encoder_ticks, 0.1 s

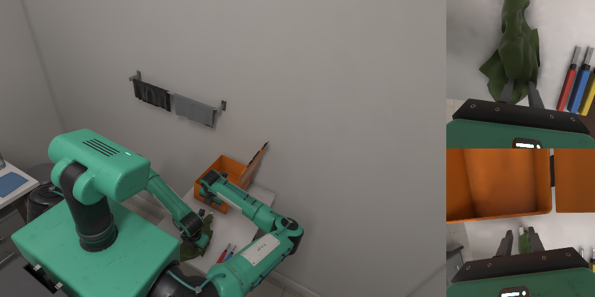R joints 77 19 -92 95 63 -81 75, 605 -9 87, 25 1 -97, 6 -100 1, 35. L joints 70 12 -101 114 -126 86 -73, 411 -50 25, 20 -2 -98, 2 -100 3, 30. Torso joints 651. Base. Camera -135 -372 1063, 72 34 -61, 49 -86 10
2928,2269,1003,3131,2769,1122,2897,35,2845,2186,900,3342,618,3031,1214,30,651,0,0,2048

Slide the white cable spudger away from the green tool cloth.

2928,2269,1003,3131,2769,1122,2897,35,2841,2186,896,3336,613,3025,1211,30,651,0,0,2048
